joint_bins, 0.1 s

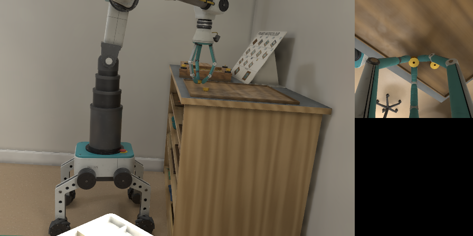R joints 75 99 -75 120 -91 83 -67, 346 -429 838, 1 0 -100, -1 -100 0, 18, tips 0 -15 199, 13 9 199, -13 9 199. Torso joints 269. Base. Camera -66 -1784 1016, 23 94 -23, 97 -22 8

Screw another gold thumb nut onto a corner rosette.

130 126 133 128 131 134 128 5 128 128 128 128 128 128 128 128 128 128 128 128 128
